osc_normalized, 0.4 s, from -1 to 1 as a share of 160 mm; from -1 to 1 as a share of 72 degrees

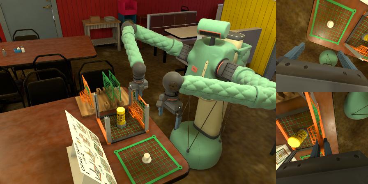R 733 12 186, 0 0 -100, -99 15 0, 13. L 799 375 287, 0 0 -100, 0 -100 0, 110. Camera 1337 916 903, -47 -71 -53, -84 55 0

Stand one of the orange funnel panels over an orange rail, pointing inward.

[0.001, 0.005, -0.041, 0.000, 0.000, 0.000, 0.39, -0.002, -0.001, 0.002, 0.000, 0.000, 0.000, -1.00]
